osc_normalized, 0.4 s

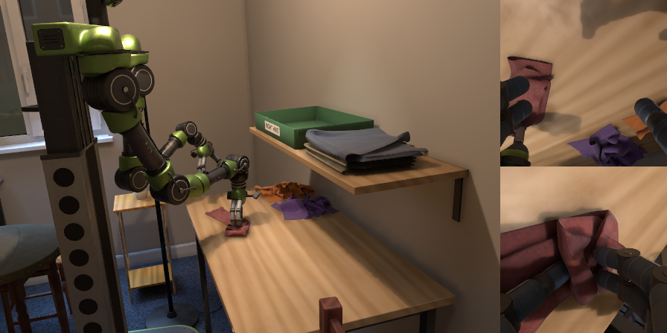R 422 55 31, -17 -61 -78, -21 -75 63, 20, tips 0 -20 145, 12 17 146, -12 17 146. L 355 397 140, 24 -26 -94, 69 73 -2, 90, tips 0 54 145, 12 -54 146, -12 -53 147. Base. Camera 322 -1433 670, 11 96 -27, 99 -13 -6

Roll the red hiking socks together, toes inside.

[0.015, 0.044, 0.018, 0.168, -0.051, 0.000, 0.52, 0.000, 0.000, 0.000, 0.000, 0.000, 0.000, 0.000, -0.006, -0.002, 0.000, 0.000, 0.000, 0.000, 0.000, 0.000, -0.43, 0.000, 0.000, 0.000, 0.000, 0.000, 0.000, 0.000, 0.000, 0.000, 0.000, 0.000, 0.000]
